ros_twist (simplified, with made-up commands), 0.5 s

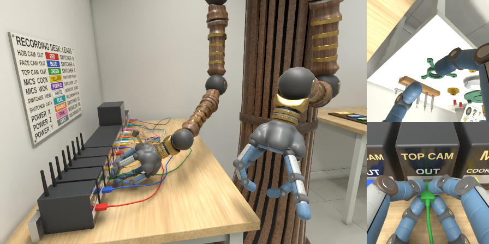R 689 -144 45, 79 -43 -44, -61 -46 -64, 17, tips 0 -19 179, 17 -3 178, 0 18 179, -17 1 179. L 500 337 131, 43 0 -90, -78 50 -37, 33, tips 0 26 163, 146 0 158, 0 -26 163, -146 0 158. Base. Camera 924 606 436, -57 -78 -25, -80 60 -3

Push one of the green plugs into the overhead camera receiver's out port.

right_twist: {linear: {x: 0.014, y: -0.008, z: -0.001}, angular: {x: 0.00, y: 0.00, z: 0.00}}
right_gripper: {position: 0.002}
right_thumb: {thumb_x: 0.000, thumb_y: 0.001, thumb_z: -0.003}
right_index: {index_x: 0.000, index_y: 0.000, index_z: 0.000}
right_middle: {middle_x: -0.002, middle_y: 0.001, middle_z: 0.000}
right_ring: {ring_x: 0.001, ring_y: 0.003, ring_z: 0.000}
left_twist: {linear: {x: -0.001, y: 0.001, z: 0.000}, angular: {x: 0.00, y: 0.00, z: 0.00}}
left_gripper: {position: 0.033}
left_thumb: {thumb_x: 0.000, thumb_y: 0.000, thumb_z: 0.000}
left_index: {index_x: 0.000, index_y: 0.000, index_z: 0.000}
left_middle: {middle_x: 0.000, middle_y: 0.000, middle_z: 0.000}
left_ring: {ring_x: 0.000, ring_y: 0.000, ring_z: 0.000}
cmd_vel: {linear: {x: -0.001, y: 0.000}, angular: {z: -0.001}}
